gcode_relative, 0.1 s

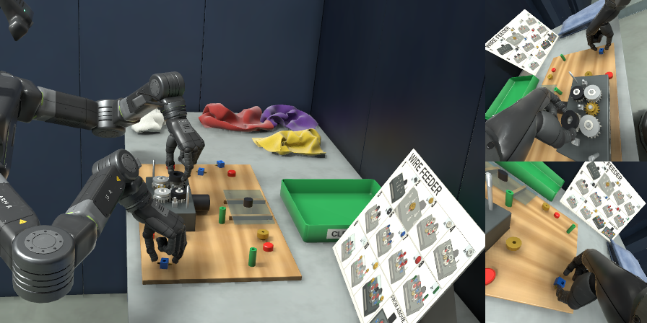R 449 -226 38, -1 0 -100, 98 -22 -1, 16, tips 15 25 124, 15 69 125, 6 44 74, -10 40 66, -21 39 60. L 499 72 101, -12 0 -99, -60 80 7, 19, tips 15 -23 124, 14 -70 125, 7 -45 63, -10 -42 56, -22 -42 51. Base. Camera 340 -1445 762, 19 91 -38, 98 -18 8

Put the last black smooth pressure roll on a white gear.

T1 G91 G1 X0.1 Y0.1 Z-1.6 A0.0 B0.0 C0.0 S16.2
T2 G91 G1 X-0.6 Y-0.1 Z-0.5 A-0.1 B-2.1 C0.0 S4.6
